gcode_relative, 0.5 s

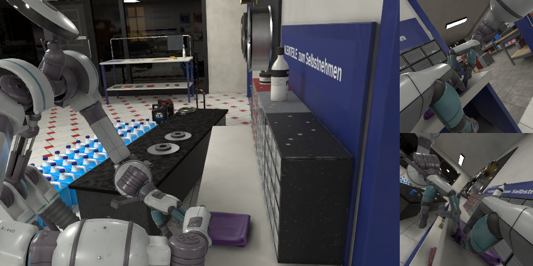R 673 -339 861, 14 60 -79, 3 79 61, 2, tips 21 42 153, 24 75 155, 9 54 93. L 601 -298 822, 46 -26 -85, -73 42 -53, 54, tips 21 -8 153, 21 -109 154, 9 -54 93. Camera 765 -1116 1422, -11 95 -31, 99 10 -5

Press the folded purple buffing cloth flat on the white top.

T1 G91 G1 X-5.9 Y0.6 Z-1.0 A0.0 B0.0 C0.0 S4.1
T1 M100 (thumb) 0.5 -1.1 0.5
T2 G91 G1 X-0.2 Y0.3 Z0.0 A0.0 B0.0 C0.0 S52.9
T2 M100 (index) -0.2 0.7 1.1
